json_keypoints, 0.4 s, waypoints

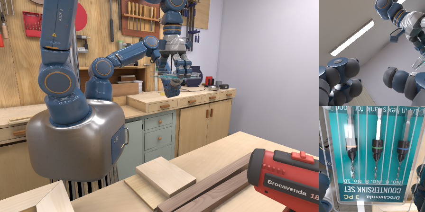R 418 -119 360, 2 0 -100, 64 -76 1, 106, tips 0 -62 116, 15 66 117, -15 66 117. L 455 119 366, 25 -71 67, -43 -69 -58, 25, tips 0 25 107, 15 -23 109, -15 -23 109. Camera 456 -774 403, -11 96 -25, 99 12 2
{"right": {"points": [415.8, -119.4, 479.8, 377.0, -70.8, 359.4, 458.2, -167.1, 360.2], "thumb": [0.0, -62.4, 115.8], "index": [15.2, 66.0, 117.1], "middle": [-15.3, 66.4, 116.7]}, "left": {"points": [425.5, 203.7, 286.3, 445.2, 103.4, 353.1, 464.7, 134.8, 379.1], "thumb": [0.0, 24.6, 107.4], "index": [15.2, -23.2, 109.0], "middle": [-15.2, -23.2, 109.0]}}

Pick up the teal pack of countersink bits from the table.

{"right": {"points": [423.5, -99.0, 524.8, 378.7, -67.5, 404.5, 471.5, -128.4, 405.2], "thumb": [0.0, -41.7, 117.8], "index": [15.3, 49.2, 120.5], "middle": [-15.3, 49.4, 120.2]}, "left": {"points": [431.1, 173.8, 278.8, 444.7, 87.8, 364.4, 456.3, 124.9, 387.8], "thumb": [0.0, 24.8, 107.6], "index": [15.2, -23.2, 109.1], "middle": [-15.2, -23.2, 109.1]}}
